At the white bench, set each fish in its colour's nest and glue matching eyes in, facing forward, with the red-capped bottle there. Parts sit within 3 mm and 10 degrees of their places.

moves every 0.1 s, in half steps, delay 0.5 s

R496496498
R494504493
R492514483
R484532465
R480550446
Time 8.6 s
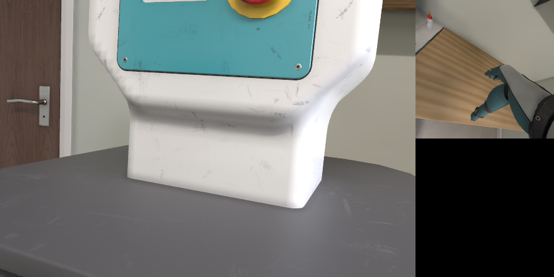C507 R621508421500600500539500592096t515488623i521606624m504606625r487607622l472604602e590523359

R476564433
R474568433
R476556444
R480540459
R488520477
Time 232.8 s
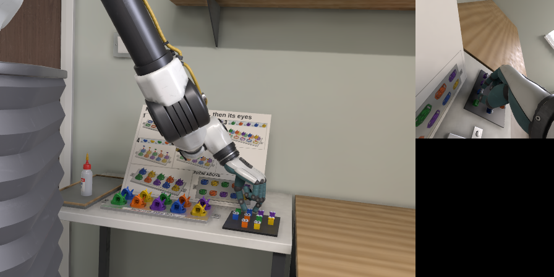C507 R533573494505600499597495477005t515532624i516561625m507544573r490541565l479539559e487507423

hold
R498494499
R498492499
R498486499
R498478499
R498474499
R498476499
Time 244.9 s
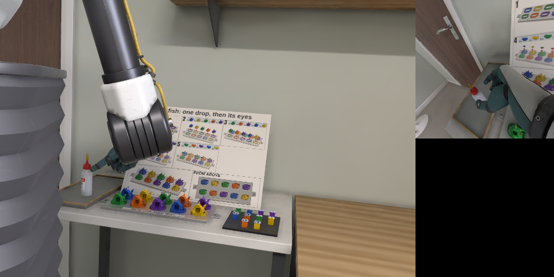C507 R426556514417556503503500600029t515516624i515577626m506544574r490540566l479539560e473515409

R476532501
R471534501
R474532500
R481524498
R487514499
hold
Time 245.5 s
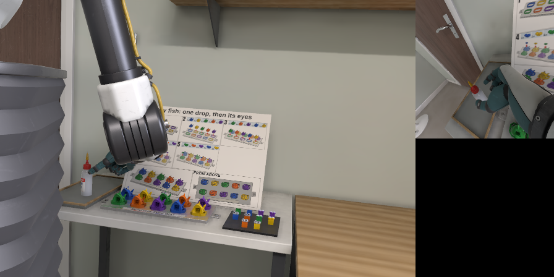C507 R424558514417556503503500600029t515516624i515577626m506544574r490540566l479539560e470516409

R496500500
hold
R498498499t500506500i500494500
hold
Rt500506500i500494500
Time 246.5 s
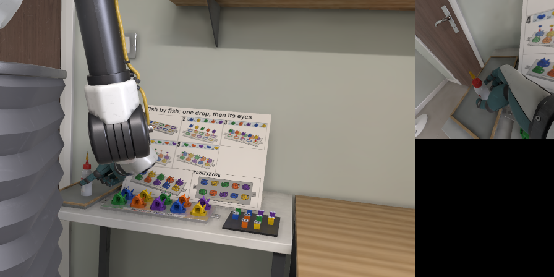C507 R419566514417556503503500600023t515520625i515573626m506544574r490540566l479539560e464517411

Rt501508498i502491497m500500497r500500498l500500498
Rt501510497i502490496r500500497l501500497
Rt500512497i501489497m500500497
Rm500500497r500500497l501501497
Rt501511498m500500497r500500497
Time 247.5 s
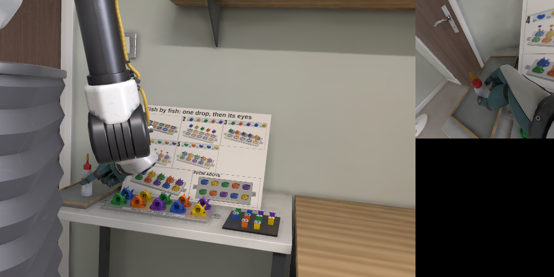C507 R419566514417556503503500600014t515525624i515565626m506544571r490540563l479540557e464517411

R510468502504496486500m500500497l500501498
R519462506506490476500r499501498
R535462510507484462500
R548466514508480449500m500501498r499501499l500501499
R561472515507482442500
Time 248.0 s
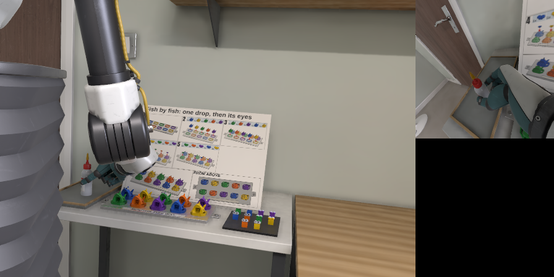C507 R419566514417556503503500600014t515525624i515565626m507544567r491540559l479540553e464517411

R570478514504486439500
R580484510501492437500
R588486507497496436500
R593492500492502436500
R597494498488506436500
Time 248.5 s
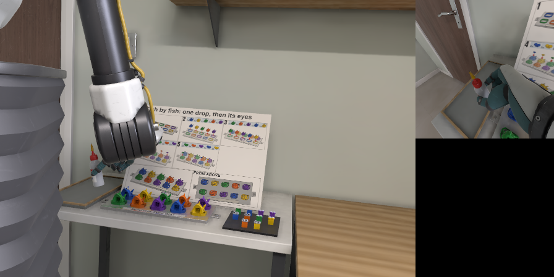C507 R427558516434575499493495600014t515525624i515565626m507544563r490542556l478542551e467517412

R599498492483512438500
R601500488480516439500
R601500482477518440500
R601500478477520440500
R600498475477520442500
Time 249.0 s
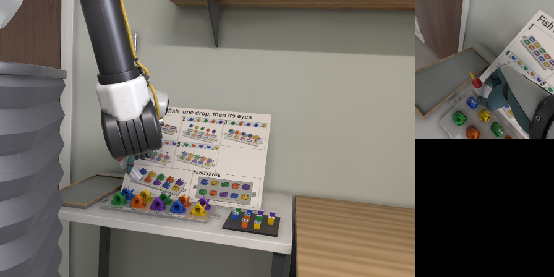C507 R450556518483598495485503599015t515525624i515565626m507545562r490542556l478542551e468516417

R597496472475520442500
R595494471473518441500
R589496468472516443500
R589496464470512442500
R583494463468510443500
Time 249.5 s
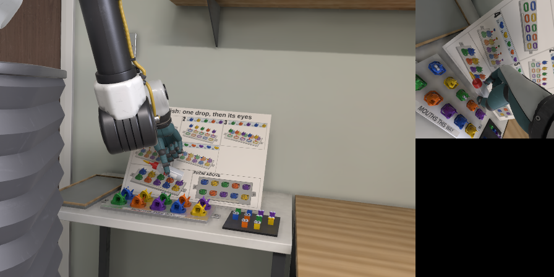C507 R475556515528594479502521598015t515525624i515565626m507545562r490542556l478542551e465515423

R574496464467506445500
R564498466468502447500
R541506474472498458500
R520512483478498469500
R501514492485498483500
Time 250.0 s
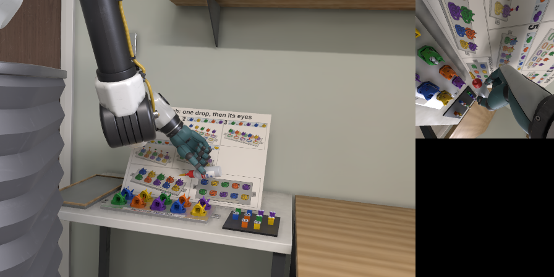C507 R501554507563563454532533589015t515525624i515565626m507545562r490542556l478542551e464513430

R493512497494498493500
hold
R494500498
hold
hold
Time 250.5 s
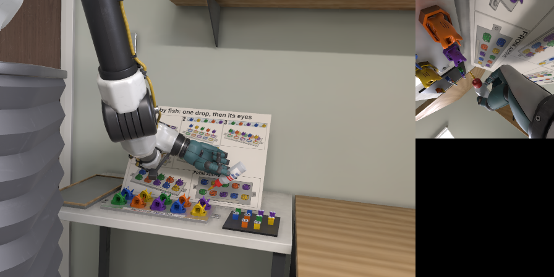C507 R518553499579514441551538577015t515525624i515565626m507545562r490542556l478542551e462511435

hold
R496504498
R494508499
R491510501
R491506501
R491502501
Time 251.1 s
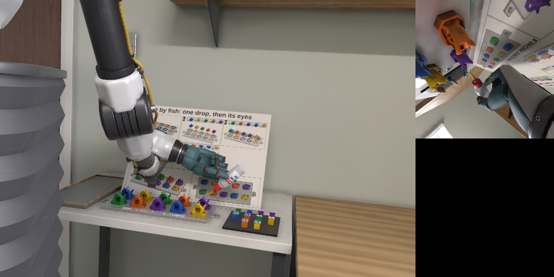C507 R517555498580510441552538577015t515525624i515565626m507545562r490542556l478542551e461511436

R494500499
hold
hold
hold
R503490497
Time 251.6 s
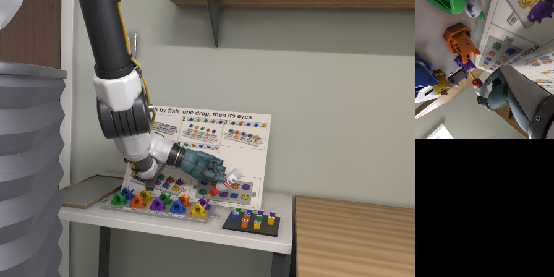C507 R516557499580510441552538577015t515525624i515565626m507545562r490542556l478542551e460510437

R506486496502500501500
R503480499508502508500
R494476504515502517500
R471478512522504531500
R449484518529502540500
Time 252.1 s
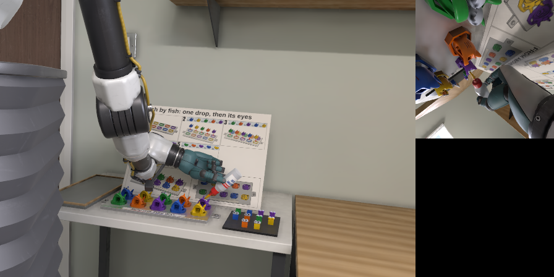C507 R516558499580510441552538577015t515525624i515565626m507545562r490542556l478542551e459510438

R430490522530500547500
R422492521529496549500
R414494522527494553500
R415494521526490552500
R411494521525486554500
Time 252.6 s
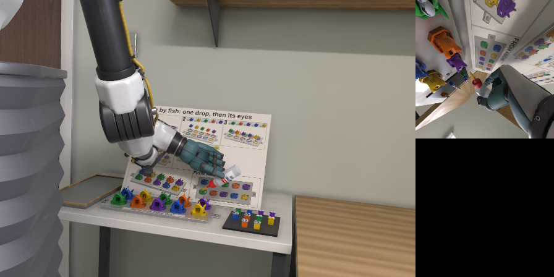C507 R513554501576530442547537580015t515525624i515565626m507545562r490542556l478542551e462512433

R408494517525484554500
R407492515523484553500
R405492514520482554500t500511497r500501499
R405492514520482554500
R406492512520482554500
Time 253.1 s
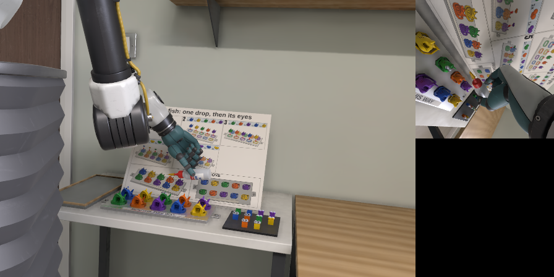C507 R492555507555572458526532591015t515525624i515565626m507545562r490542556l478542551e461514427

R405492510518484555500
R405494508515486556500
R406498506514490558500
R412502504512494559500
R417504502509500560500
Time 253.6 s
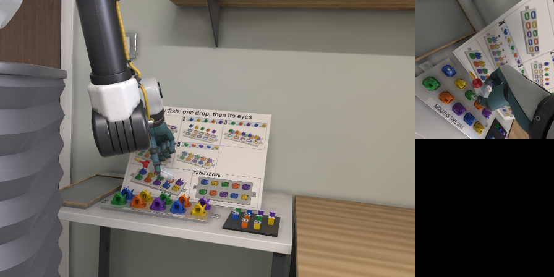C507 R467555512519596481499520598015t515526624i515565626m507545562r490543556l478542551e463516420

R421508501505504561500
R430514501501510559500
R437516499497516558500
R445522496495520557500
R454524496493520551500
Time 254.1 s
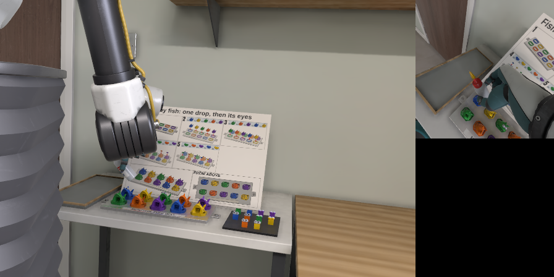C507 R444554514477597493484504599015t515526624i515565626m507545562r490543556l478542551e466516415

R469530496494518541500
R479534498495514526500
R490530498496508514500
R496520500
R498510499
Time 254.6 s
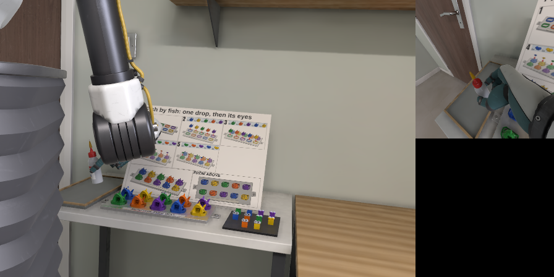C507 R423557514428570499495497600015t514526624i515565626m507545562r490543556l478542551e466517411

hold
hold
hold
R498498499
R498502499
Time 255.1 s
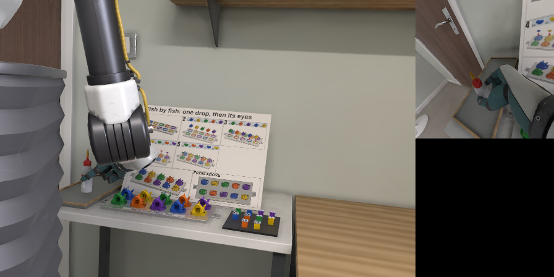C507 R419564514417556503504500600015t514526624i515565626m507545562r490543556l478542551e464518410

R498504499
R498506499
R498504499
R500504500t501508499i501492498
Rt500503500i500497500
Rt500499500i500501500
R499498497t500497500i500503500
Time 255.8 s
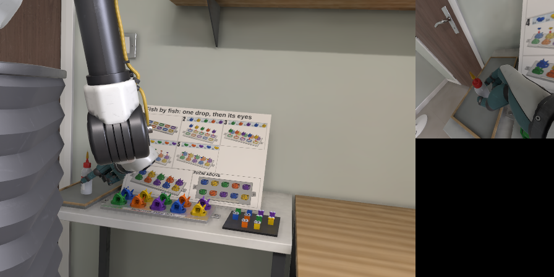C507 R419565514417556503504500600015t514526624i515565626m507545562r490543556l478542551e464518411

Rt500495499i500505499
Rt500489499i500513499m500499505r500499504l501498503
Rt500493500i500510500m500499506l500499503
Rt500497500i500506500r500498507l500499504
Rm500500506r500499503l500499502
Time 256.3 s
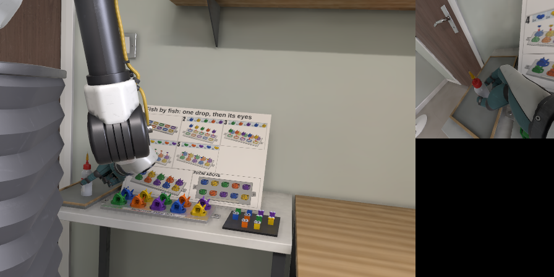C507 R419566514417556503504500600016t515525625i515565626m507545562r490543556l478542551e464517411

Rm500500506l501497504
Rr500500502l501498503
Rl501499503
Rm499500501r500500502
Rr500500502l500500502
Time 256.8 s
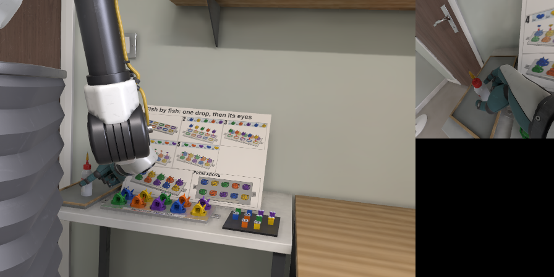C507 R419566514417556503504500600030t514515624i515577625m507544567r490542559l478541553e464517411

R500492500r500500502
R507484499
R519470497r500500501
R531456498498500499500
R548452499494500493500t500511500i500488500
R569460497484502487500
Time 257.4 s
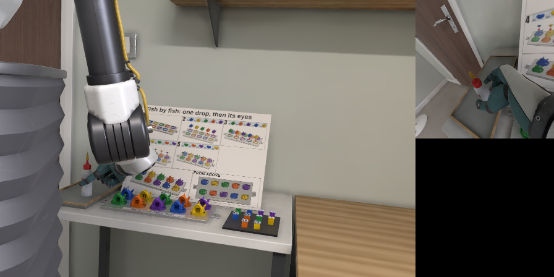C507 R419566514417556503504500600029t515517624i515577625m506544574r490541564l479539558e464517411

R587474495474504478500t500511500i500488500
R600492495469508471500t500509501
R607502493464512467500t500502501i500495500
R611508490462518467500t500503500
R611508489464524467500t501502499i501496499
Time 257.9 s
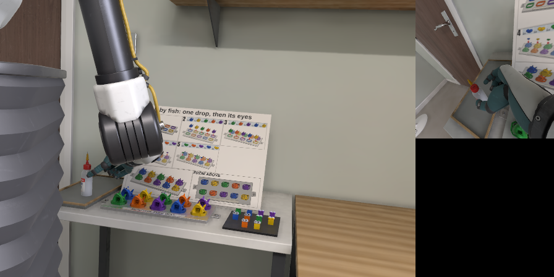C507 R425559514418558502504501600027t515518624i515576625m506544574r490540566l478539560e470516409

R612510487468530467500t501508498i501492498m500500498r500500498l500501498
R613508485470534468500t500501500i500499500m500500501r500500501l500501500
R611508484470538468500r500500501
R612506482473542467500i499504501
R611506480477546468500
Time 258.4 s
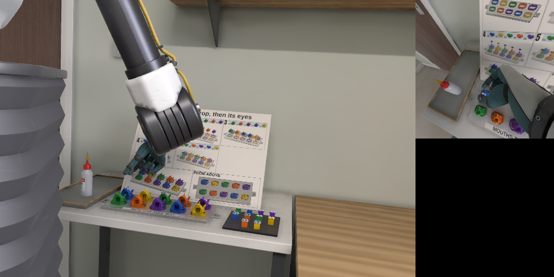C507 R452558512434575490516527595008t515530625i515562626m506544574r490540566l478539560e486510412

R610504477481548468500i500501500
R609504474481550468500
R607502474485552468500
R603502472489554469500
R602500469492554468500
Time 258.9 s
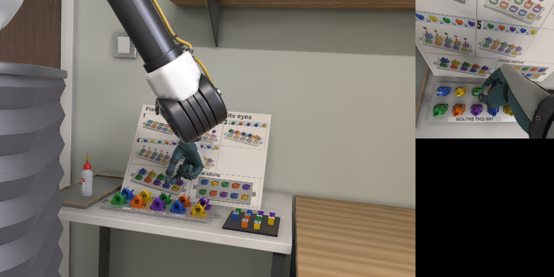C507 R482561508453587486553540575004t515533624i516560625m506544574r490540566l478539559e494504414

R598498470494554467500
R592500467499556467500
R586502467501556466500
R571508471504550469500
R553518477506540476500
